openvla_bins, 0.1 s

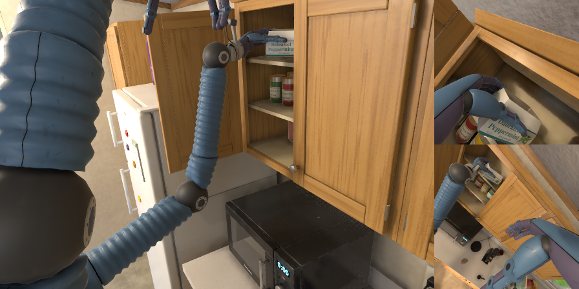R -62 -221 558, 9 93 36, 89 -23 39, 116, tips 15 -27 139, 23 111 142, 6 111 142, -11 111 137. L 210 -357 1001, 99 -7 -8, -3 55 -83, 69, tips 15 1 143, 22 -84 142, 6 -82 142, -11 -82 137. Camera 1964, -9 -93 -36

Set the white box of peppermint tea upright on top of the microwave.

128 128 128 128 128 128 255 128 128 128 128 128 128 128 128 128 128 128 128 127 128 128 128 126 127 118 128 128 128 128 128 128 128 128 128 128 128 128
